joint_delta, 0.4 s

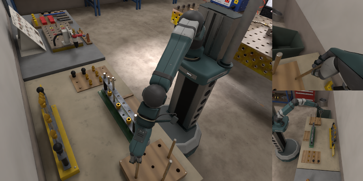R joints -29 49 67 27 0, 689 369 234, 0 0 -100, 87 49 0, 3, tips 15 35 125, 25 54 126, 6 52 126. Torso joints 628. Base. Camera 881 586 837, -43 -59 -69, -83 55 5

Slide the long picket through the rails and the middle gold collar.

R504441527508501498t500508498i499496499m500497498 B500500500
